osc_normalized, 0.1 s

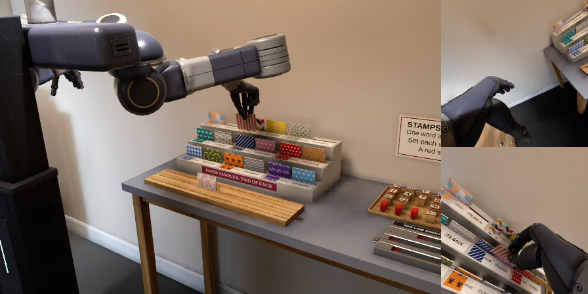R 601 -211 218, 11 -11 -99, 98 -14 13, 0, tips 15 40 124, 24 53 125, 7 55 125, -10 41 61, -22 40 56. L 372 349 320, 0 0 -100, -100 0 0, 96, tips 15 12 123, 21 -106 124, 4 -106 125, -13 -107 122, -28 -104 102. Base. Camera -626 -808 589, 82 47 -33, 48 -88 -5

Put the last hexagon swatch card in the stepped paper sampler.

[0.104, 0.091, 0.028, -0.018, -0.010, 0.000, 1.00, 0.000, 0.000, 0.000, 0.000, 0.000, 0.000, 0.000, 0.000, 0.000, 0.000, 0.000, 0.000, 0.000, 0.000, 0.000, 0.000, 0.000, 0.000, 0.000, 0.000, 0.000, -1.00, 0.000, 0.000, 0.000, 0.000, 0.000, 0.000, 0.000, 0.000, 0.000, 0.000, 0.000, 0.000, 0.000, 0.000, 0.000, 0.000, 0.000, 0.000]
